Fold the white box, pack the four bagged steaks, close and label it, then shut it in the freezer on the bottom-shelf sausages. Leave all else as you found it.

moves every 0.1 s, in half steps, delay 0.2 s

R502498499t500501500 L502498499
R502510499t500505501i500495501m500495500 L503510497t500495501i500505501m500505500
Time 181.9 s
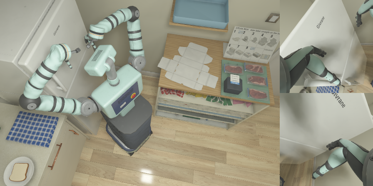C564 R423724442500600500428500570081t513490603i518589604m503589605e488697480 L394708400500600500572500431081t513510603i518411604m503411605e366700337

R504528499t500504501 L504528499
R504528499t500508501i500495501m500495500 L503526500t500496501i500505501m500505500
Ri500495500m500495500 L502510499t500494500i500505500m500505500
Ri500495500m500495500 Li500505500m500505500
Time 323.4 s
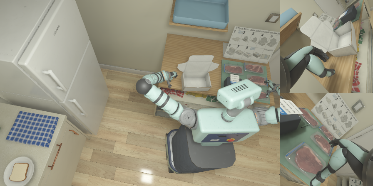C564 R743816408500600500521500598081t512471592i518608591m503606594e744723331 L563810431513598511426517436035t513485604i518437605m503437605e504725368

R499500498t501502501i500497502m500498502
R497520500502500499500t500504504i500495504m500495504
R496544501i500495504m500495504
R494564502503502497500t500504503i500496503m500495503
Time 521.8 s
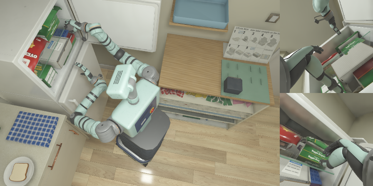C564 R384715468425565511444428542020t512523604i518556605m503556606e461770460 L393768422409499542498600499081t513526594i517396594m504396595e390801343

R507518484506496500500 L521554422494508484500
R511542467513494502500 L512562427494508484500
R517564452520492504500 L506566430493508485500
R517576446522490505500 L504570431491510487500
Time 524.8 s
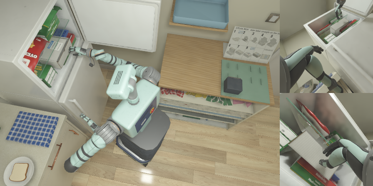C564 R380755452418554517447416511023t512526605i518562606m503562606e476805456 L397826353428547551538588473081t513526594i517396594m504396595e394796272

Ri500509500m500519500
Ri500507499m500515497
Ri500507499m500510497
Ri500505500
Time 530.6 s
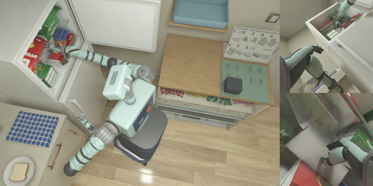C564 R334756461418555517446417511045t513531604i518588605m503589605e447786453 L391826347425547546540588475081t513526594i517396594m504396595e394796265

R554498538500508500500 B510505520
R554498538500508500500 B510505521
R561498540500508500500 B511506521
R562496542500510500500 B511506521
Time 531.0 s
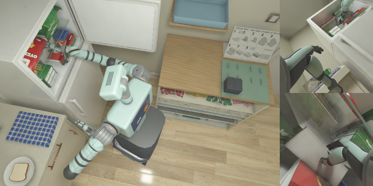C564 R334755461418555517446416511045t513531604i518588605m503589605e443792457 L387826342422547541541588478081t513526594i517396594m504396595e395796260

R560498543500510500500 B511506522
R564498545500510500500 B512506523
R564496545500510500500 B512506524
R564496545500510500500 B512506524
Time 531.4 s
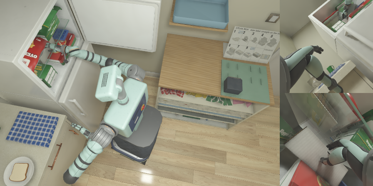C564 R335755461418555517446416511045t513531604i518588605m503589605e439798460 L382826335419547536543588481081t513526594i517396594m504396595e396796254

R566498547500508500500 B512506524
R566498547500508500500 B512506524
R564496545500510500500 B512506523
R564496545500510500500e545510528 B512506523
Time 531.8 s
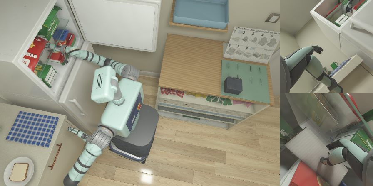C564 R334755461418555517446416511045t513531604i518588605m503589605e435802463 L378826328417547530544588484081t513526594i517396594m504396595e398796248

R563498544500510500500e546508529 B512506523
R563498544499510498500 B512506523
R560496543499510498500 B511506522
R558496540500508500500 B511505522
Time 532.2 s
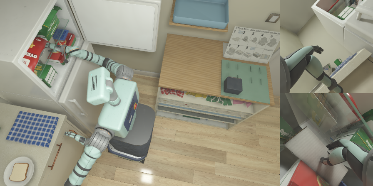C564 R334755461418555517446416511045t513531604i518588605m503589605e431805466 L374826320415547524545588487081t513526594i517396594m504396595e400796242

R558496540500508500500 B510505521
R555498540500508500500 B510505520
R551498535500508500500 B510505519
R547496534500508500500 B509505518
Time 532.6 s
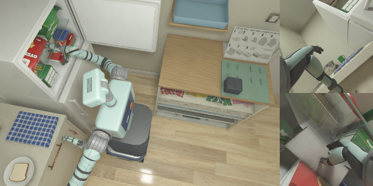C564 R334755461418555517446416511045t513531604i518588605m503589605e428807468 L371826313414547518546588490081t513526594i517396594m504396595e402796237

R544496531500508500500 B508504516
R545496528500506500500 B508504515
R542498528500506500500 B507504514
R533498524500506500500 B506503513
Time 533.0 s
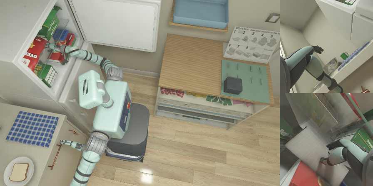C564 R334755461418555517446416511045t513531604i518588605m503589605e426808469 L369826307413547513546588493081t513526594i517396594m504396595e404796233

R530498519500504500500 B506502511
R527498519500504500500 B505502509
R523498517500504500500 B504502508
R519496510 B504502507
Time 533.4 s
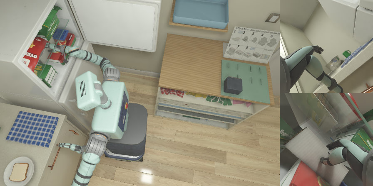C564 R334756461418555516446416511045t513531604i518588605m503589605e425808469 L368826303412547510547588495081t513526594i517396594m504396595e406796230

R515496508500502500500 B503501505
R510496505 B501501503
Rt500501500
Rt501504498
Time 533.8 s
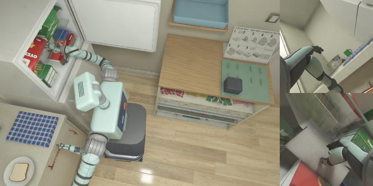C564 R334755461418555516446416511046t513530604i518588605m503589605e425808469 L368826301412547508547588495081t513526594i517396594m504396595e406796229

R503498500t501504499
Rt500500501
Rt499498501
hold
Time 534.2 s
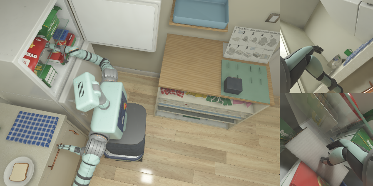C564 R334755461418555516446416511043t513533603i518588605m503589605e425809469 L368826301412547508547588495081t513526594i517396594m504396595e406796229

Rt500499499
hold
Rt500499500
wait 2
L502496499
R502498499 L502492499e515498496
Re508498494 L503486500e526496494
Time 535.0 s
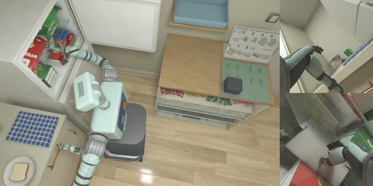C564 R334756461418555516446416511046t513530604i518588605m503589605e425809469 L368826301412547508547588495081t513526594i517396594m504396595e406796229

R504498499e511496491 L503480500e525490495
Rt500501500e514494488 L503476500e523484496
Re515492487 L503474500e521478498
R500500500e518490484 L502470499e521474498
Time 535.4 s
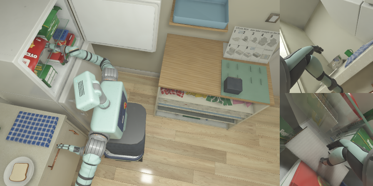C564 R334755461418555516446416511046t513530604i518588605m503589605e427808467 L368822301412547508547588495081t513526594i517396594m504396595e412794227

Re520488483 L502466499e521472498
Re521486482 L502464499e521468498
Re523484481 L503460500e521466498
Re524482479 L503458500e520464499
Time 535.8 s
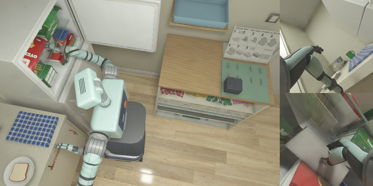C564 R334756461418555516446416511045t513531604i518588605m503589605e431805464 L368814301412547508547588495081t513526594i517396594m504396595e417788227

Re524480479 L502458499e520464499
Re523478481 L502456499e520464499
Re523478481 L503456500e520464499
Re523476481 L503456500e520464499
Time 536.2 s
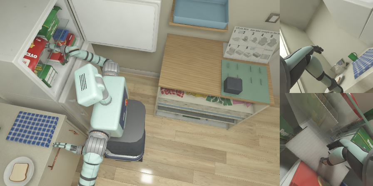C564 R334756461418555516446416511045t513531604i518588605m503589605e435801460 L368806301412547508547588495081t513526594i517396594m504396595e420781226

Re523474481 L502458499e518464500
Re521474482 L502460499e518464500
Re520474483 L503460500e517468501
R503498500e518476484 L502464499e517470501
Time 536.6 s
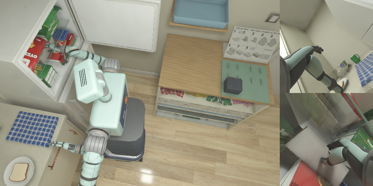C564 R334756461418555516446416511045t513531604i518588605m503589605e441795455 L368796301412547508547588495081t513526594i517396594m504396595e425771226

Re515478487 L500468500e517474501
R502498499e512480490 L500470500e516480500
R502496499e508484491 L503474500e516484500
Re506486492 L503480500e516488500
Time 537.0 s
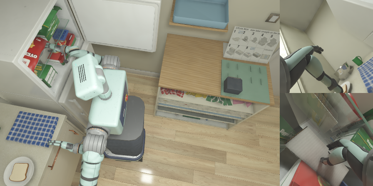C564 R334756461418555516446416511045t513531604i518588605m503589605e445790452 L368789301412547508547588495081t513526594i517396594m504396595e429765226

L500484500e514492501
L500488500e516498500
L502492499e514502501
Le508502501
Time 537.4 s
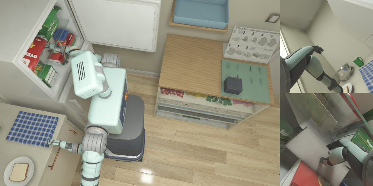C564 R334756461418555516446416511045t513531604i518588605m503589605e446787451 L368786301412547508547588495081t513526594i517396594m504396595e432763227

hold
hold
R490496503500498500500
R478496505
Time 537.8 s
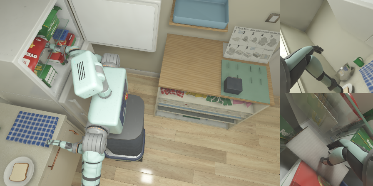C564 R334756461418555516446416511045t513531604i518588605m503589605e446787451 L368786301412547508547588495081t513526594i517396594m504396595e434764227

R471496506500496500500
R465496508500494500500t501503499
R461498510500494500500t501506497
R464498507500492500500t501505497
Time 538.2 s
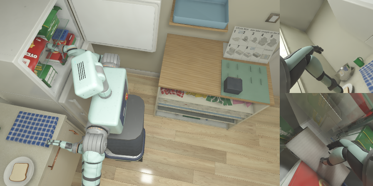C564 R328756462418555514446416509046t513531604i518588605m503589605e442784454 L368786301412547508547588495081t513526594i517396594m504396595e434764227

R476494497500484500500t501505497
R489490483500476500500t501506497
R495490473500474500500t501506497
R497492466500474500500t501506498 L503496500
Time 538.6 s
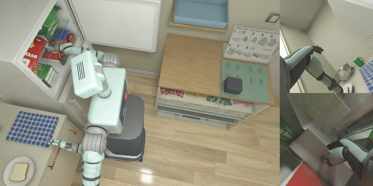C564 R322755461417555504445416503041t514535602i518588605m503589605e439777462 L368786301412547508547588495081t513526594i517396594m504396595e434764227

R496494459500474500500t500503499
R492494454500478500500t499496503
R489496457500482500500t498492505m501501500
R490496461500484500500t499492504m501502499
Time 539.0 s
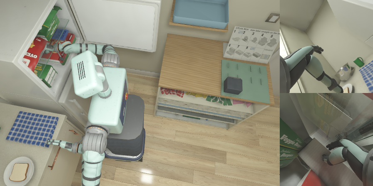C564 R321755452417555489446416493036t514539600i518588605m503589605e439768470 L368786301412547508547588495081t513526594i517396594m504396595e434764227

R494500474500488500500m501503499
R497504490m500501500
R499506498
R498504501m499499501
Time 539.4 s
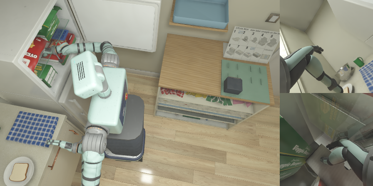C564 R319756446418555482446416488045t513532604i518588605m504591605e437764472 L368786301412547508547588495081t513526594i517396594m504396595e434764227

hold
R502498499m500499500
hold
hold
hold
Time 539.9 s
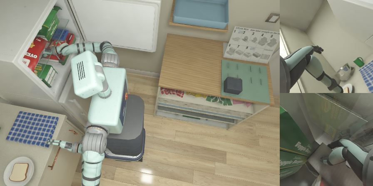C564 R318757446418555482446416488045t513532604i518588605m504590605e437764472 L368786301412547508547588495081t513526594i517396594m504396595e434764227

hold
R502496499
R500496497
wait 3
R502500499
R502502499
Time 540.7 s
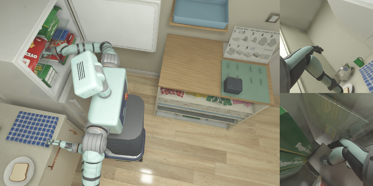C564 R318757446418555482446416488045t513532604i518588605m504590605e436764472 L368786301412547508547588495081t513526594i517396594m504396595e434764227

R502504499
Ri500502499
R502500499
R502500499i501501499m500499500
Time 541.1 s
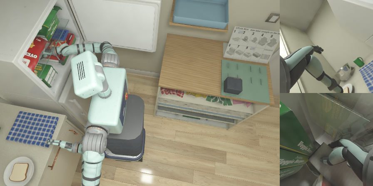C564 R318758445418555482447416488046t513532604i517589604m504590605e436765472 L368786301412547508547588495081t513526594i517396594m504396595e434764227

Rm499498500
Ri502502499m499497500
Ri502504498m499497501
R502500499500500497500i501505498m500496502
R503502500500500494500i501506498
R501502502502500493500i500505498m501495502
R500504500502500493500i499500500m502493501
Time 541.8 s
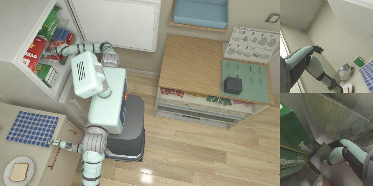C564 R318758445419556482445417488048t513532604i519592603m503592605e437764472 L368786301412547508547588495081t513526594i517396594m504396595e434764227

Ri499496502m502490501
Ri499495502m501489500
Rm500488501
Ri499496502m499486501
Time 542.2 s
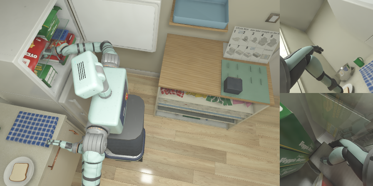C564 R319758445420558483443419487048t513531604i518592603m505592605e436763472 L368786301412547508547588495081t513526594i517396594m504396595e434764227

Ri499494502m498485501
R497502503i499491503m498484501
R493504504i500491503m498484502
R487506506i500494502
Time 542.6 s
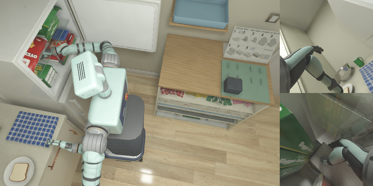C564 R318758445420558483444418487044t513531604i517588605m503589605e436763473 L368786301412547508547588495081t513526594i517396594m504396595e434764227

R481508508i500497501m499489503
R479510510i500501500m499493503
R476512512t498503499i500504498m500496502
R476514512t497505497i500507497m500500501
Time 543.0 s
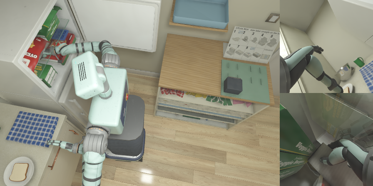C564 R316757445420557483444418487043t514530604i518586605m503586606e433761473 L369785300412547508546588496081t513526594i517396594m504396595e434764227

R481512508t496506497i500509496m500501499
R484508506t495505496i500508496m500500498
R490506503t495506496m500498498
Rt496506497i500503499m500495499
